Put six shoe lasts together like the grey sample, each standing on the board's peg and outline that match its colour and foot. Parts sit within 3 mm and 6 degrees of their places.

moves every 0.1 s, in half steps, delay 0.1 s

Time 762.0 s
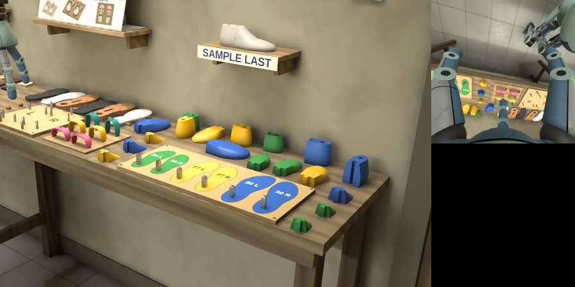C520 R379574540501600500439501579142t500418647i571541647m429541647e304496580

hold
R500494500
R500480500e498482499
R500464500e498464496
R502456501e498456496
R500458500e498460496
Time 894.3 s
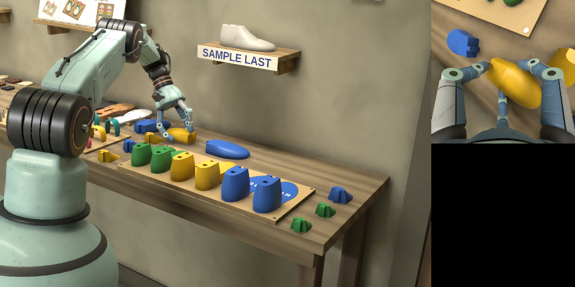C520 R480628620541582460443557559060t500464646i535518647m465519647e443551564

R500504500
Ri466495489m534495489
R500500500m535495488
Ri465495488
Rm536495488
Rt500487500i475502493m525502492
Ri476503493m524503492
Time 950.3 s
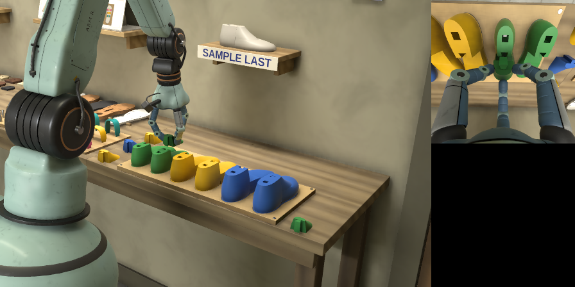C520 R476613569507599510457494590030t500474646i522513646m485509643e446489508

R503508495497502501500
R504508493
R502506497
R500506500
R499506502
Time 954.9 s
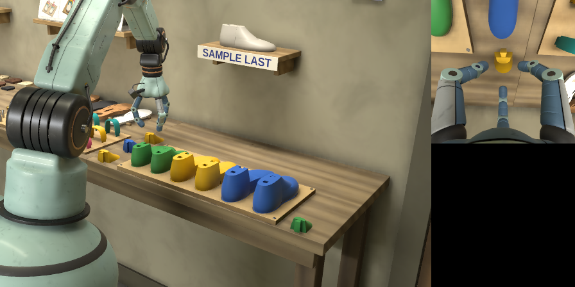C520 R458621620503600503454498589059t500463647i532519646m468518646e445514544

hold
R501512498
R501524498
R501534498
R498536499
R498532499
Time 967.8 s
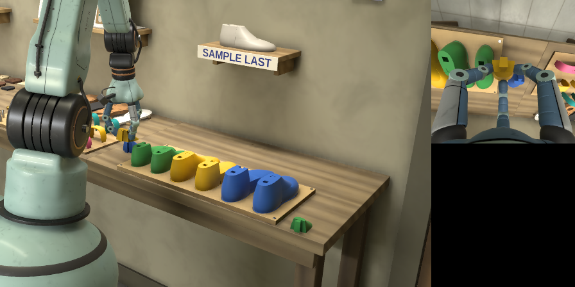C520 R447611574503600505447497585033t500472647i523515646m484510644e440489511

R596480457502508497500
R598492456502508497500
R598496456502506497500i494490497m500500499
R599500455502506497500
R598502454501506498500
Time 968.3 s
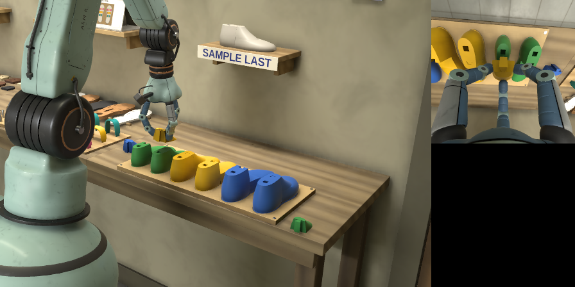C520 R473607562505600507453496588033t500472647i523515646m484510644e443486501

R599500455501506498500
R601500456502508497500
R596502457500508496500
R583506466500506496500
R565510476
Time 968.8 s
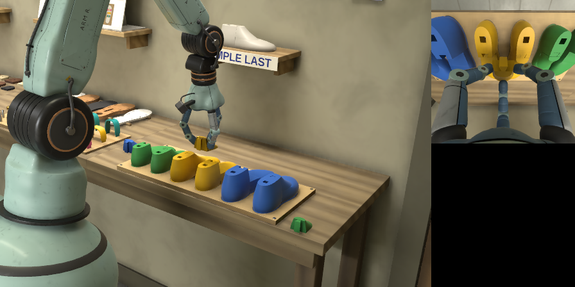C520 R500608550506599509458495591033t500472647i523515647m484510643e449487500

R537514485
R512514491501502498500
R500510496
hold
hold
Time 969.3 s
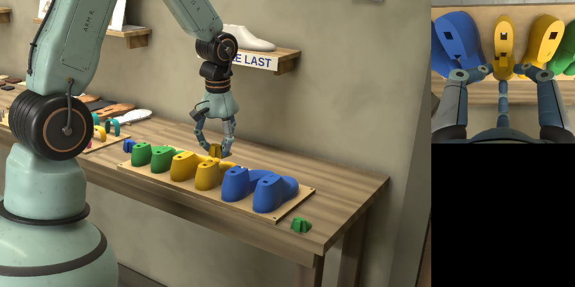C520 R506611547508599509460494591033t500472647i523515647m484510643e453488502

hold
R504498498501502498500
R506498494505502496500
R500504496
R493508500
R493508503500498500500
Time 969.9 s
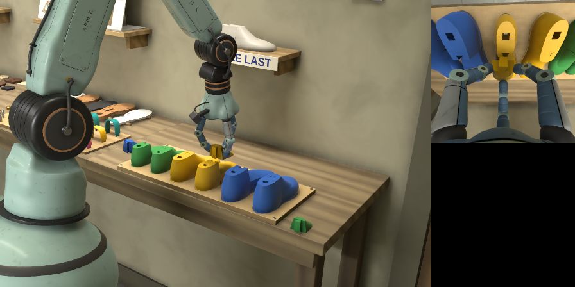C520 R507611546510599511460493592033t500472647i523515647m484510643e453488501

R497506501
R500506500
R500506500
R500508500
R500508500
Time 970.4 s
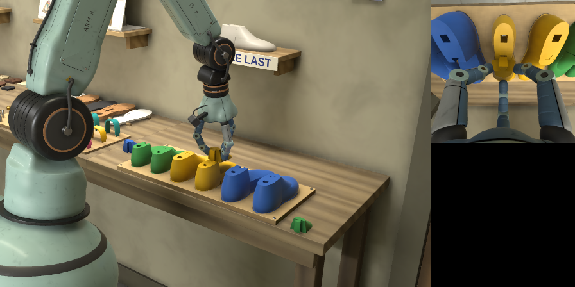C520 R506613546509599512460493591033t500472647i523515647m484510643e453488502

hold
hold
hold
R500508500
R500518500502498501500
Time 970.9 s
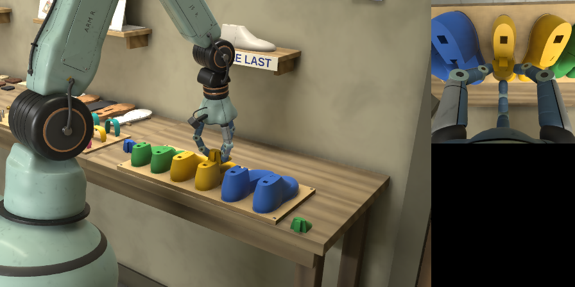C520 R506614546509599512460493591033t500472647i523515647m484510643e454489502

R499528502502496501500
R499530502502494501500
R499522502
R500512500
hold
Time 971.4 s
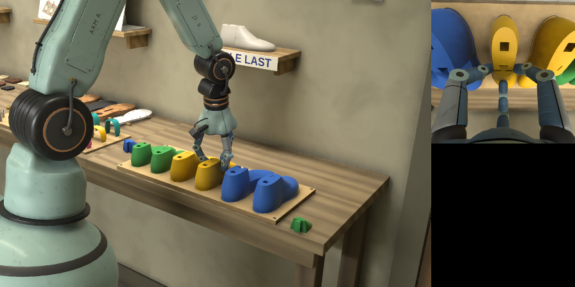C520 R506620547508599513457492590033t500472647i523515647m483510643e458491505

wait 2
Rt500504499i497495499
Rt500500501i499500500
Rt500498500i502501500m498501500
Rt500496500i504502500m496502501
Rt500493499i507502499m491505501
Rt500494499i506502500m491505502
Rt500497500i503501500m492505502
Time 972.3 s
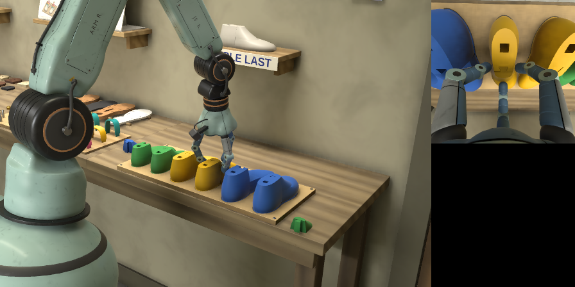C520 R506621546508599513457492590045t500466647i528517646m478513644e458491505

Ri501500500m494503502
R500494500t500501500
R500486500
R504472498
R507456492
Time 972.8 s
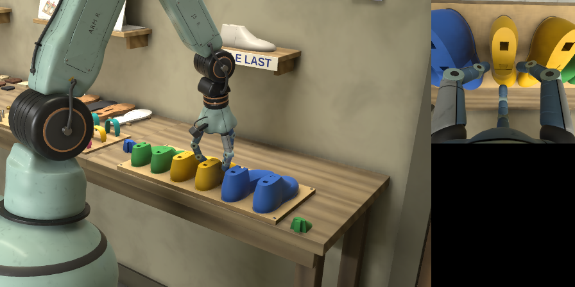C520 R506617546508599513457492590053t500465646i530518646m471517647e456490504

R521452477497500501500t500499500m499501500
R538458455496498502500
R555468440496496502500
R568478426496496502500
R570486418495496501500
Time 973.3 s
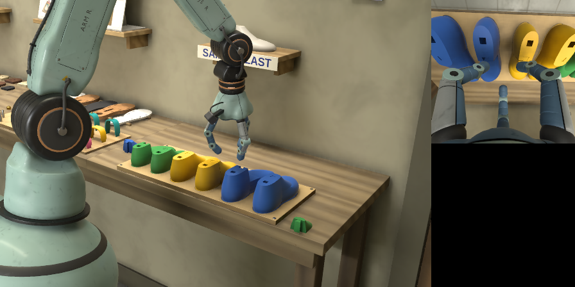C520 R516607535507599511455493589054t500465647i530518646m470518647e454488499

R571492417495494501500
R574498416495494501500
R574500416495494501500
R571508421495494501500
R566524425495496501500
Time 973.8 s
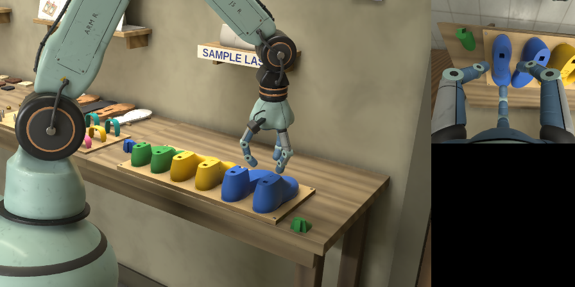C520 R536606512504600507450496587054t500464647i530518646m470518647e464490495

R561544434495498501500
R555560444
R543560456496500500500
R527544470
R514524485498502499500
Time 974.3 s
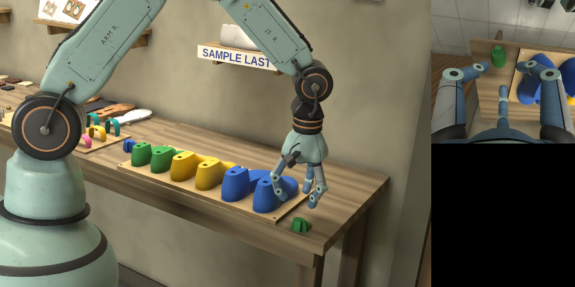C520 R550619496502600504449498586054t500464647i530518646m470518647e482500492

R505510496
hold
R500500500
hold
R500504500
R502514501
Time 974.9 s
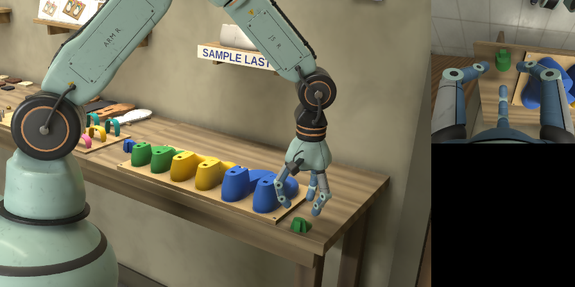C520 R551621495502600503450498586054t500464647i530518646m470518647e485502491

R502522501
R502528501
R502530501
R500530500
R500522500
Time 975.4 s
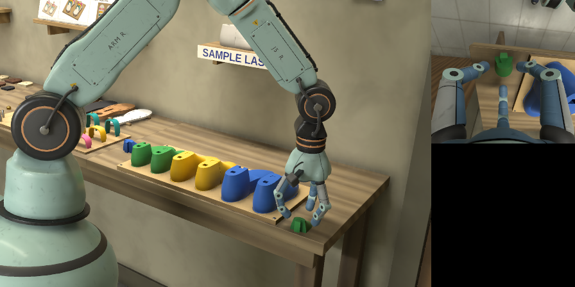C520 R552628495502600503450498586054t500464647i530518646m470518647e488505492

R500516500
R500510500
hold
hold
R500500500t500506500i495497500m505497500
Rt500512500i490494500m510494500
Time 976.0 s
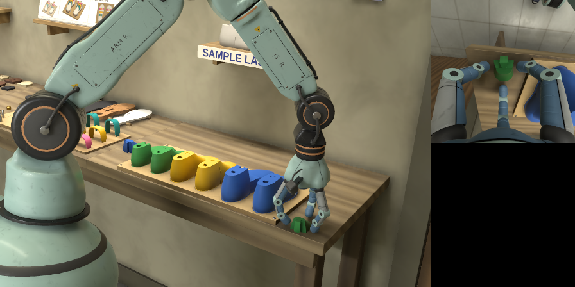C520 R552631495502600503450498586054t500465647i530517646m470518647e490507492

Rt500512500i490494500m510494500
Rt500503499i497498499m504498499
Rt500504498i493495497m506496497
Rt500505497i492494496m506496497
Rt500507498m506496498
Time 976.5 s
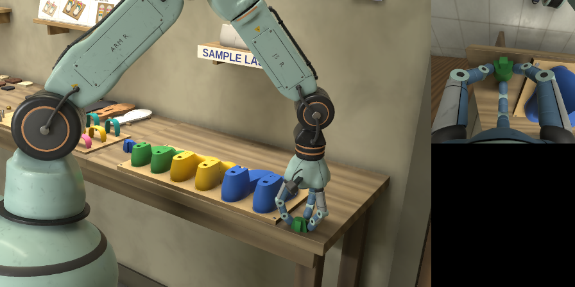C520 R552631495502600503450498586033t500474646i522514646m481511645e490507492

Rm504498499
Ri495494498m502499500
Rt500504499i497495499m500501500
hold
R500500500
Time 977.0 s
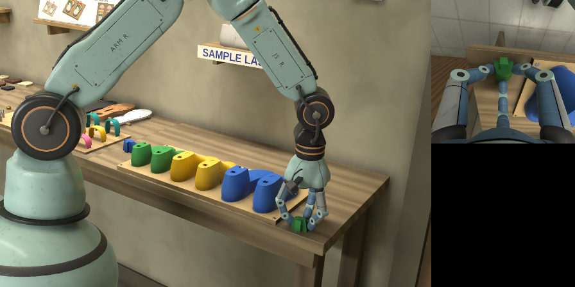C520 R552631495503600503450498586032t500474646i522514646m482510645e490506492

R500492500i496494498
R500482500
R496466502m501499500
R491450507501498498500
R480438518504498493500
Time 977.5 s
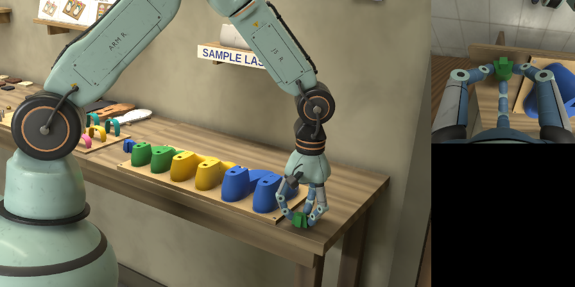C520 R551627495502600503450498586032t500474646i522514646m483510644e487504492

R465432531505496487500i496494498
R451430543508494484500
R440432553508494484500t500505498
R432448562507496488500i495493497m501499499
R427468568t500506498i494493497m502499499
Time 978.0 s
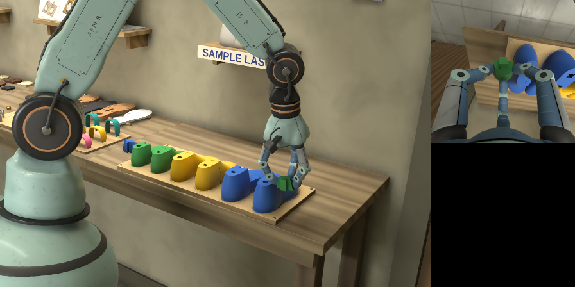C520 R541609505515599509446500584031t500474646i522513646m483510644e466491493

R424486573
R420498576500502504500
R419504577499502506500
R418504579499502506500
R419502577500502507500
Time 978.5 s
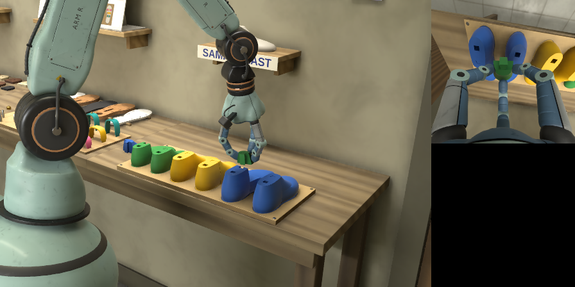C520 R517605527515598510447500584030t500474646i522513646m485509644e449485494

R418502579500502507500
R419504577500502504500
R419506577500504504500
R417508576501504505500
R417508576501504505500
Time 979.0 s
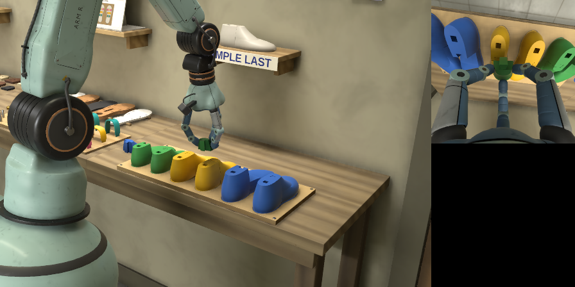C520 R497606546512599509449499586030t500474646i522513646m485509644e445485496

R416508578502506504500
R416510578502506504500
R416512578502506504500
R420512576502506504500
R433512565502504504500
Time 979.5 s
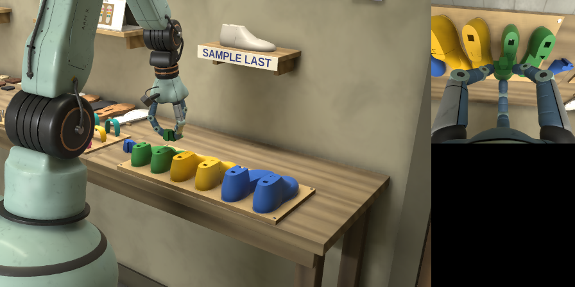C520 R474608567510599509453496588030t500474646i522513646m485509644e444486503

R449514554502504504500
R470518531
R485518510i494492497
R496510500
hold
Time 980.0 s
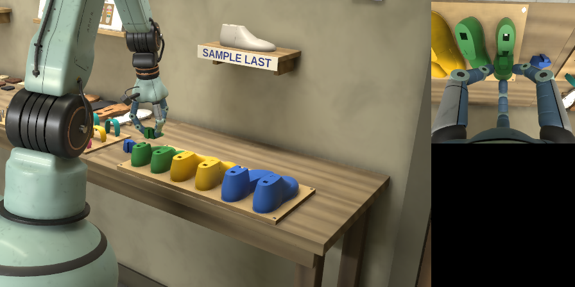C520 R462612579508599510456495590030t500474646i522513646m485509644e443490512

hold
R495502504500500504500
R491504507498500508500
R496506502
R503508495
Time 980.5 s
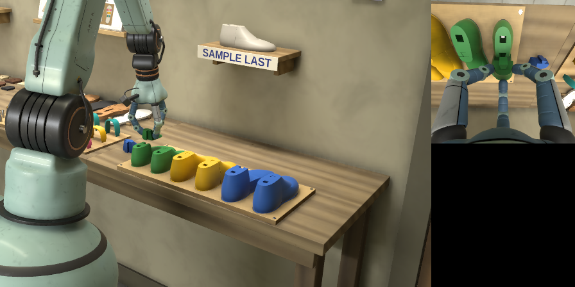C520 R460613579505599509456494590030t500474646i522513646m485509644e444490513

R504508493
R501506498498502499500
R500506500
R500508500500500500500
R500508500
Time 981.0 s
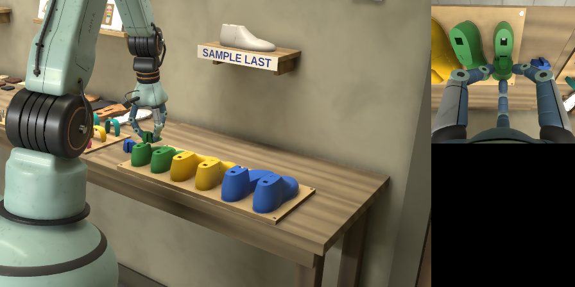C520 R461615578505600508457495590030t500474646i522513646m485509644e444491514

R500506500
R500504500
hold
hold
hold
R500508500
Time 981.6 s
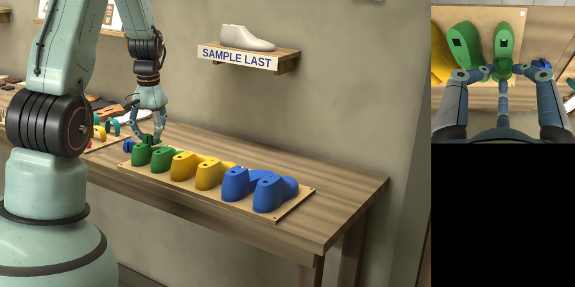C520 R461616578505600509457494590030t500474646i522513646m485509644e444491515

R500516500
R500524500
R500526500
R500518500
R500508500
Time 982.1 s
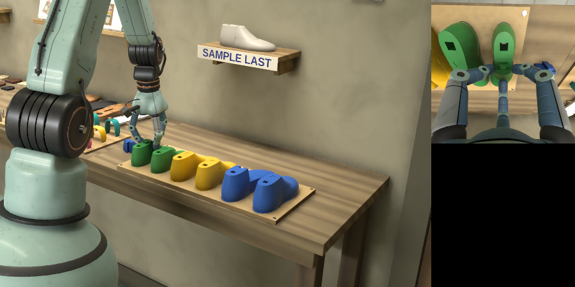C520 R461621578505600508457494590030t500474646i522513646m485509644e446493518

R500504500i495491497
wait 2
Rt500503499i497496499
Rt500501500i499500500
Rt500498500i502501500m498501500
Rt500496500i504502500m496502500
Rt500494500i505502500m492505501
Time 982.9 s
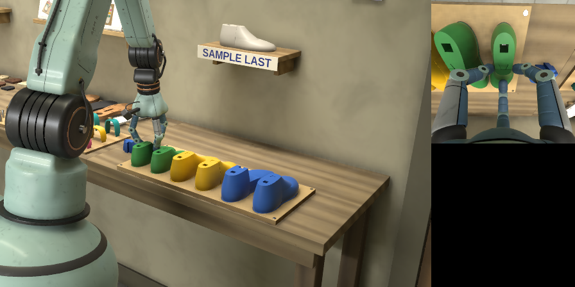C520 R461622579505600509457494590032t500473646i523514647m484509643e446494519

Rt500494500i505502500m491505502
Rt500498500i502501500m492505502
Rm494503502
R500494500
R500484500m498501501
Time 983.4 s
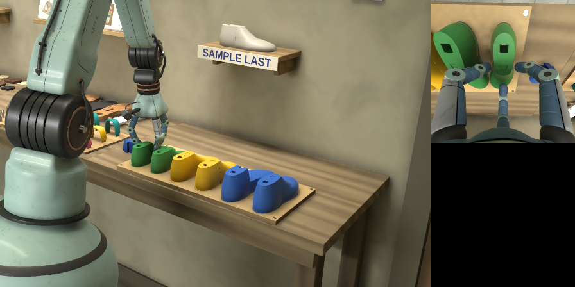C520 R461622579505600509457494590047t500468646i528516647m474515646e446494519

R497472505
R493460512
R481464528497504501500t500493500i506504500m493504500
R464484553493506503500
R452508572492506505500
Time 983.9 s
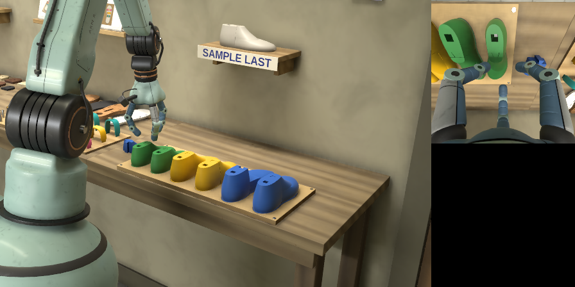C520 R458614583505600507459495591055t500464647i530518647m469518647e444492516

R448528579492508505500
R452532569494508506500
R466524549495504504500
R482514526499502502500
R492506509
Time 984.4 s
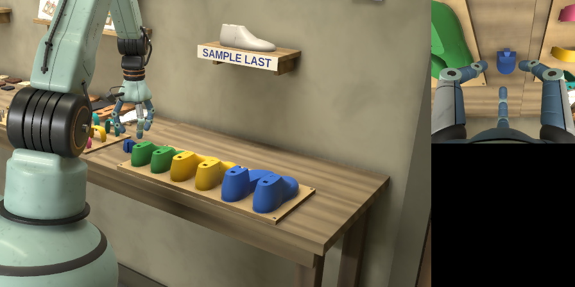C520 R446620600501600500464500593062t500461647i534520647m466520646e442502532

R499500502
hold
hold
R500512500
R500524500
R500534500
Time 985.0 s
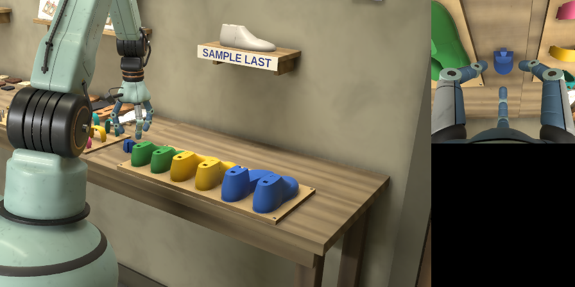C520 R446621601501600501464499593062t500461647i534520647m466520646e441503534

R500538500
R500530500
R499520497
R501510498
R500504500
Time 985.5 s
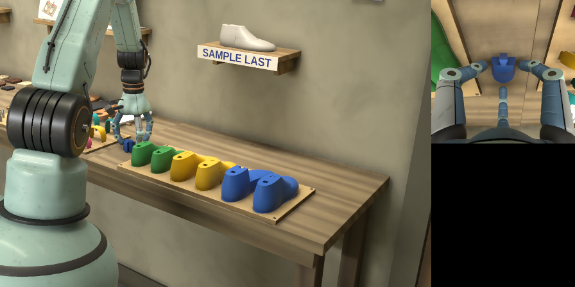C520 R446629601501600501464499593063t500461647i534520647m466520646e442507538

hold
Rt500506500i495497500m505497500
Rt500512500i490494500m510494500
Rt500511500i490494500m510494500
Rt500503499i496497499m504498499
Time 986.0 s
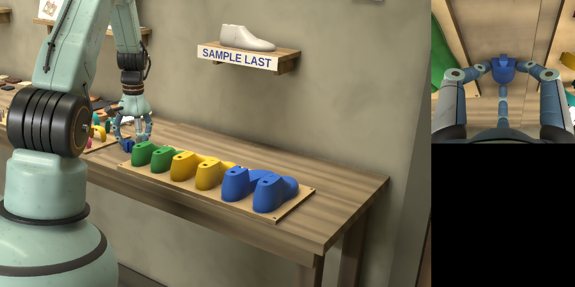C520 R446630601501600501464499593048t500469647i528517647m472516647e442507538

Rt500504498i493495497m506497498
Rt500505498i492494497m506497498
Rt500508498m506496498
hold
Rt500506498i495494498m502499499
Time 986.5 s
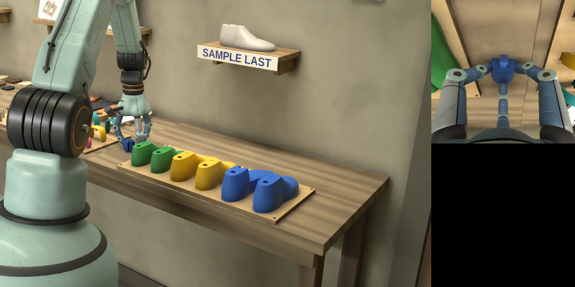C520 R446630601501600501464499593041t500470646i525516646m478513645e442507538

Rm501499500
Ri495493498
R500500500
R500492500
R500482500
R504466498i494492497m502499499
R509452493
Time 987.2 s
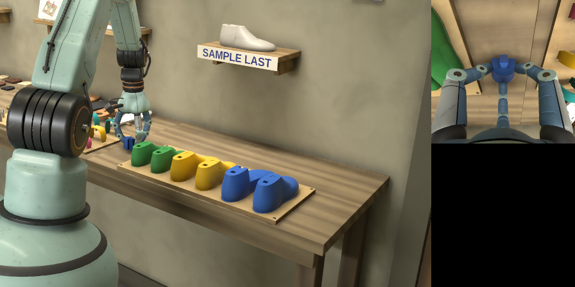C520 R446627600501600501464499593040t500470646i525516647m479512645e442506537

R524446479
R543446463500498500500
R561448448
R574450439501498498500
R581454434501496498500
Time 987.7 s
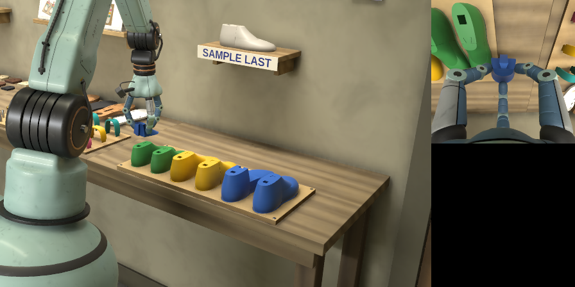C520 R457613591501600502463499593039t500470646i525516646m480511644e444497525

R582460433501496498500
R583472431501498498500
R584484429501498498500t500507498i495491497m501500500
R584494429501496498500
R587500429
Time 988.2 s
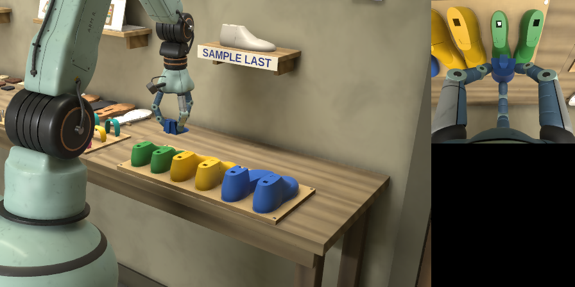C520 R480605572502600504460497592039t500470646i526516646m481511644e447490509

R588500427499496497500
R588500427500496496500
R588500427502498497500
R587500429501498498500
R587500429501496498500
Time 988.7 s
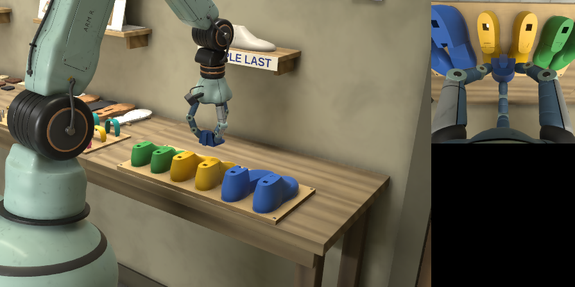C520 R504605552503600506457496590039t500470646i526515646m481511644e452488503

R584502429500496496500
R575506440500498496500
R559510456500498496500
R533514476
R511512490500500500500
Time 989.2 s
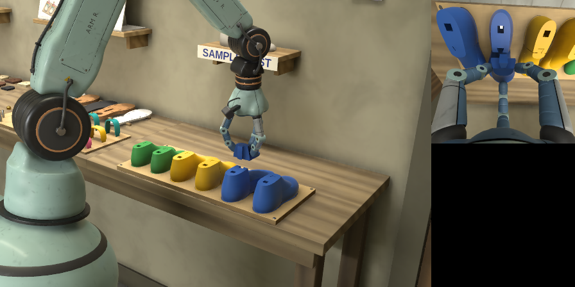C520 R523606536505600507454496589038t500470646i526515646m481511644e459490500

R500508496
hold
R500500500498500499500
hold
hold
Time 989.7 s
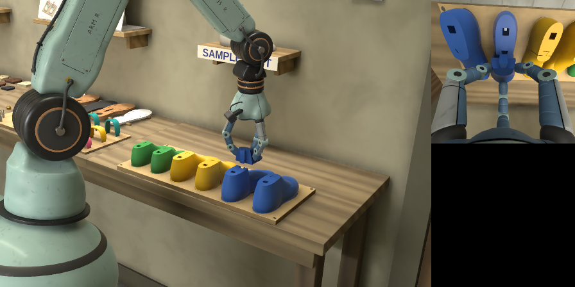C520 R524608535505600507454496589038t500470646i526515646m481511644e461491501

R503502499497504501500
R505502499496508500500
R501506503497504501500
R493510503
R495508501
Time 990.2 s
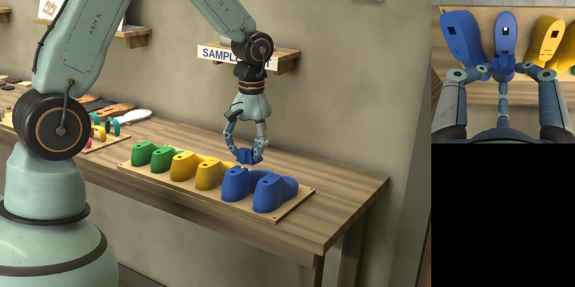C520 R524609535505600505457498590038t500470646i526515646m481511644e462491501

R497506501
R500506500
R500506500
R500508500
R500508500
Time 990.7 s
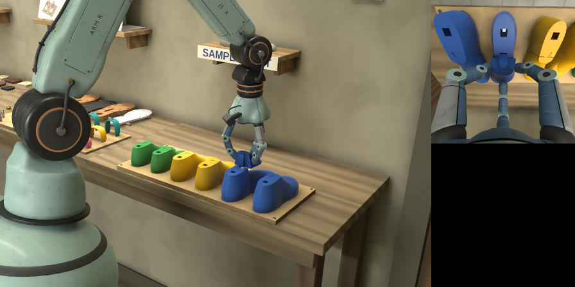C520 R524611536505600505457498590038t500470646i526515646m481511644e462492502

hold
hold
hold
R500506500
R500514500499500502500
R500522500
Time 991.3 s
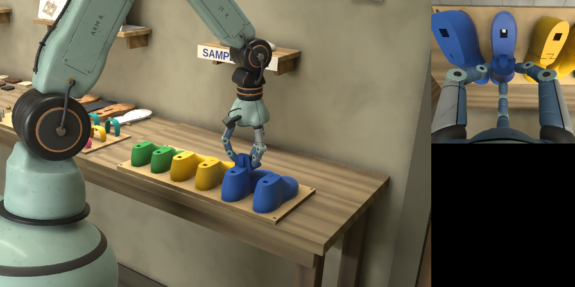C520 R523613535505600505457498590038t500470646i526515646m481511644e463492503

R502526501
R500526500
R500522500502500501500
R500514500
R500508500
